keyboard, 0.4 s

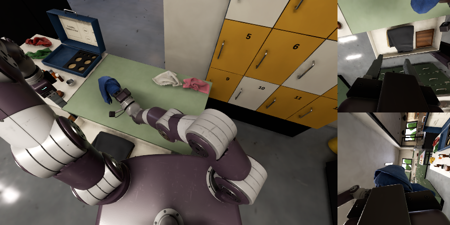R -292 555 482, -70 -36 62, -17 92 35, 9. L -448 503 352, 0 100 2, 75 1 -66, 60. Base. Head 0 60. Camera 1074, 0 87 50, 100 0 0

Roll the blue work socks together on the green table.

R> x8 L> d10 r2 w6 e6 j1 z3
